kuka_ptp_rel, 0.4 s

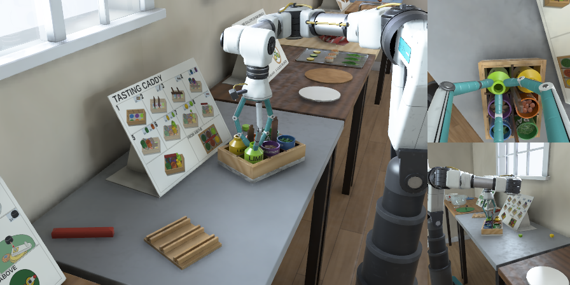R joints 82 48 -84 118 -96 93 -36, 398 -125 97, 0 0 -100, 27 -96 0, 22, tips 0 -18 198, 15 8 198, -15 8 199. Torso joints 390. Base. Camera 321 1087 693, 14 -89 -44, -99 -16 0

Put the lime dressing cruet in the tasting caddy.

GRIP(33.2)
SET_thumb({thumb_x 0.0, thumb_y -7.2, thumb_z 0.9})
SET_index({index_x 8.9, index_y 6.2, index_z 1.6})
SET_middle({middle_x -8.8, middle_y 6.0, middle_z 1.3})
